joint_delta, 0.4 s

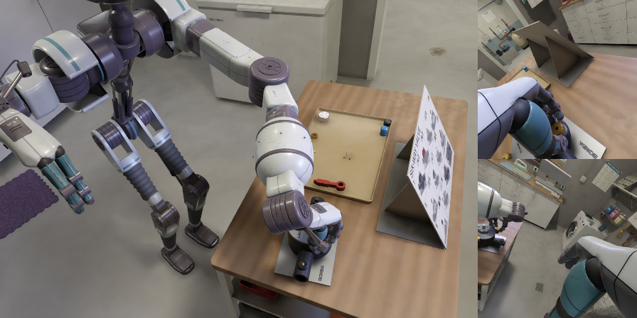R joints 103 94 -42 126 -88 88 -146, 497 -457 1293, 0 0 -100, 100 0 0, 119, tips 21 -14 152, 30 130 154, 6 130 155. L joints 105 -2 -89 51 56 -111 134, 861 -65 921, 1 -1 -100, -10 -100 1, 30, tips 21 -33 153, 33 -83 155, 9 -83 154. Torso joints 465. Base. Camera 1124 -569 1795, -52 49 -69, 76 64 -12

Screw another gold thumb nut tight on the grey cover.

R500501500499501498499500 L503485495468514491510500t500500500 T499 B500500500
